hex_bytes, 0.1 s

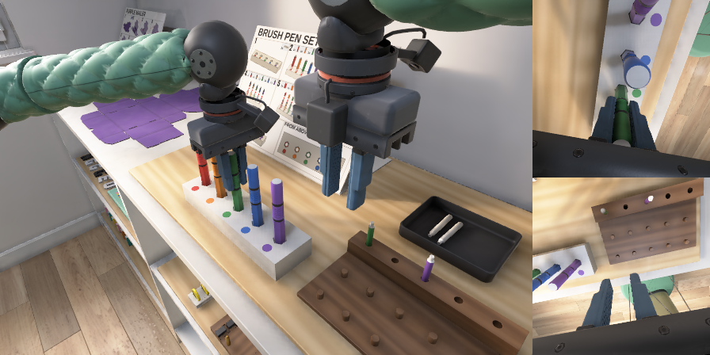R 72 224 295, 0 100 0, 65 0 -76, 24. L -75 320 467, 1 100 0, -78 0 -62, 17. Camera 435, -4 56 83, 100 6 0

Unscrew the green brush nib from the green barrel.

800800800800800800C728017FC8057F97F354EE63
